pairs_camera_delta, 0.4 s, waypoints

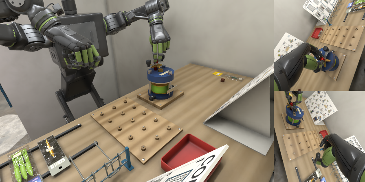R -161 -63 487, 6 86 50, 99 2 -16, 13, tips 18 27 106, 18 67 108, 6 43 74, -10 40 66, -22 39 60. L 86 -146 699, 8 86 50, -11 -49 86, 9, tips 18 -35 123, 23 -62 125, 6 -57 124, -10 -40 60, -21 -40 55. Base. Camera 408, -7 -87 -49

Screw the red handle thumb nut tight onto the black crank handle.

R: position x=+0 y=+0 z=+0 rotation rx=+0.1 ry=+0.0 rz=+0.0 grip=+1 thumb thumb_x=+0 thumb_y=-1 thumb_z=+0 index index_x=+0 index_y=+1 index_z=+0 middle middle_x=+0 middle_y=+0 middle_z=+0 ring ring_x=+0 ring_y=+0 ring_z=+0 little little_x=+0 little_y=+0 little_z=-1 | L: position x=+1 y=+3 z=+0 rotation rx=+3.0 ry=+34.4 rz=+20.5 grip=-9 thumb thumb_x=-5 thumb_y=-9 thumb_z=-3 index index_x=-1 index_y=+9 index_z=-3 middle middle_x=+0 middle_y=+2 middle_z=+0 ring ring_x=+0 ring_y=-1 ring_z=-3 little little_x=+0 little_y=-1 little_z=-2 | base forward=+0 left=+0 turn_left=+0.0
